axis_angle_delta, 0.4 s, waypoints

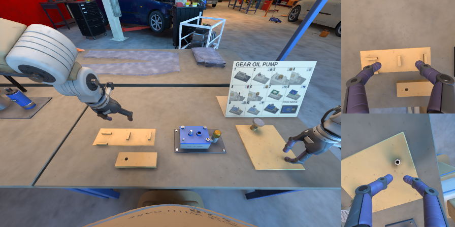R 294 -482 56, 0 1 -100, -91 41 0, 21, tips 0 -19 146, 0 19 146. L 410 215 144, 31 0 -95, -2 -100 -1, 72, tips 0 45 146, 0 -44 147. Base. Head 0 48. Camera 106 -1 517, 67 0 -75, 0 -100 0

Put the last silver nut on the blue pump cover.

right position: -1.0 -2.7 -1.1; rotation: -0.08 -0.02 1.00 8.8; thumb: 0.0 -0.1 0.0; index: 0.0 0.0 0.0
left position: 0.0 0.0 0.0; gripper: 7.1; thumb: 0.0 0.0 0.0; index: 0.0 0.0 0.0
base: 0.0 0.0 0.0
